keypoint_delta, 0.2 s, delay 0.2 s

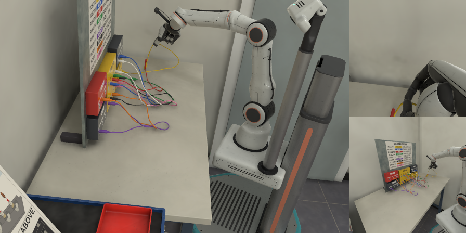R -24 761 1862, -49 87 12, 24 0 97, 0, tips 25 56 155, 26 74 158, 10 64 89, -14 61 79, -31 59 72. Base. Camera 918, 6 55 84, 99 -11 0

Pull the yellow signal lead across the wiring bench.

R505483500501500502501501502t500506497i501493496m500499500r500500500l501499501 B500500500
